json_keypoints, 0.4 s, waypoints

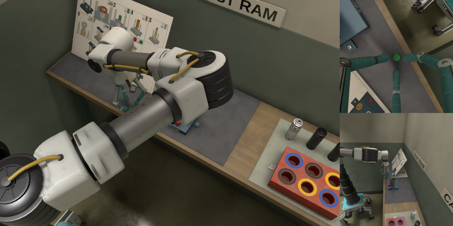R 517 -148 37, 1 0 -100, -25 97 -1, 30, tips 0 -22 200, 18 11 200, -18 11 199. Base. Camera -74 -487 938, 54 17 -82, 29 -96 0
{"arm": {"points": [516.2, -146.9, 156.5, 523.2, -171.6, 36.7, 510.9, -123.4, 36.3], "thumb": [0.0, -21.7, 199.7], "index": [18.3, 10.7, 199.6], "middle": [-18.2, 10.6, 199.2]}, "base": [0.0, 0.0, 0.000]}

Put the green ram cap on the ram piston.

{"arm": {"points": [513.6, -148.1, 135.8, 520.7, -172.5, 16.0, 508.4, -124.8, 15.7], "thumb": [0.0, -20.2, 199.7], "index": [16.7, 9.7, 199.5], "middle": [-17.4, 10.0, 199.2]}, "base": [-0.1, 0.1, 0.000]}
